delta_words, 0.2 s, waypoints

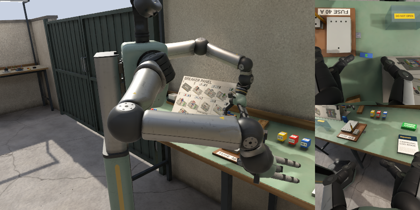R 303 454 728, 35 58 74, 90 1 -44, 58, tips 0 -38 145, 23 103 129, 0 37 146, -23 103 129. L 358 501 1269, -40 88 -27, -57 0 82, 66, tips 0 42 145, 23 -103 129, 0 -41 147, -23 -102 129. Base. Camera 603, -2 29 96, 100 6 0

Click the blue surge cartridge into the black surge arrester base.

R right 0 open 1t500499500i500500500m500500500r500500500 L left 2 down 6 near 1 open 1i500500500m500500500r500501501 B500500500
